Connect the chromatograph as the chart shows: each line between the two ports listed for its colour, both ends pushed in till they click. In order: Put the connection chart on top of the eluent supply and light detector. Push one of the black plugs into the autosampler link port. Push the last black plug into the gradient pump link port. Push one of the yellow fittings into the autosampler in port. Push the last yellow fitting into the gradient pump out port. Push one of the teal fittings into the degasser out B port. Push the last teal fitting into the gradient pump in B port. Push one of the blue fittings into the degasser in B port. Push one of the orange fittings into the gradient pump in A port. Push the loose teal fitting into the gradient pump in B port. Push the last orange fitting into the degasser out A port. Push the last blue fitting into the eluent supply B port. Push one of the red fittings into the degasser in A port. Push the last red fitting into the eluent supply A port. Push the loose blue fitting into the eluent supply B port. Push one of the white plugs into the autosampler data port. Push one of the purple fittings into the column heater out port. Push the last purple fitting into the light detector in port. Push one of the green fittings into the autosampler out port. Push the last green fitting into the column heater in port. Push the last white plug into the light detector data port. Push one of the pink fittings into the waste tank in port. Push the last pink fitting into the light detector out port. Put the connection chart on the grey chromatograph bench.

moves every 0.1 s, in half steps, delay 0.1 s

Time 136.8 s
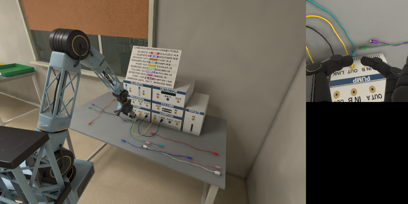C527 R459664510515590541420486559017t500479658i530624658m500519660r470624657e414518408

R565478416494552500500e465484467
R574484414496554498500
R583492416496558498500
R595502417494562500500
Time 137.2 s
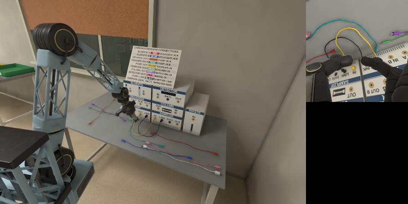C527 R473660492528591531447487584018t500478658i530624657m500519660r470625657e408516403

R606508418494564500500
R613516420494564500500
R614526424496560501500
R611536432497554500500
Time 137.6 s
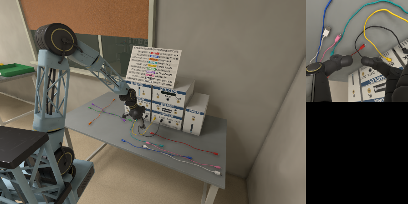C527 R495663475537592514490489599018t500478658i530625657m500519660r470625657e410519411

R603544439496548498500
R584550453496538498500
R565552467497526500500
R540550479499518498500
